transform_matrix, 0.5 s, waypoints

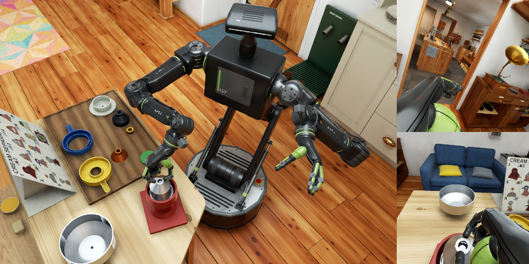R 587 -30 959, 36 35 -87, 71 -71 0, 14, tips 17 26 107, 17 65 109, 7 45 62, -11 43 56, -22 42 51. L 446 369 1141, 89 -20 -41, -30 -93 -20, 96, tips 15 12 123, 21 -106 124, 4 -106 125, -13 -107 122, -28 -104 102. Base. Camera 1061 377 1965, -57 -31 -76, -52 85 3
right matrix: 0.612 0.707 0.355 0.587 0.614 -0.708 0.350 -0.030 0.499 0.004 -0.867 0.959; gripper: 0.014; thumb: 0.017 0.026 0.107; index: 0.017 0.065 0.109; middle: 0.007 0.045 0.062; ring: -0.011 0.043 0.056; little: -0.022 0.042 0.051
left matrix: 0.345 -0.299 0.890 0.446 -0.301 -0.933 -0.197 0.369 0.889 -0.200 -0.411 1.141; gripper: 0.096; thumb: 0.015 0.012 0.123; index: 0.021 -0.106 0.124; middle: 0.004 -0.106 0.125; ring: -0.013 -0.107 0.122; little: -0.028 -0.104 0.102
base: 0.000 0.000 0.000

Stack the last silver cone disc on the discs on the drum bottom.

right matrix: 0.614 0.706 0.351 0.586 0.606 -0.708 0.364 -0.028 0.506 -0.011 -0.863 0.942; gripper: 0.000; thumb: 0.017 0.034 0.103; index: 0.019 0.055 0.104; middle: 0.007 0.045 0.063; ring: -0.010 0.042 0.056; little: -0.021 0.042 0.051
left matrix: 0.344 -0.298 0.891 0.446 -0.302 -0.933 -0.196 0.369 0.889 -0.201 -0.410 1.141
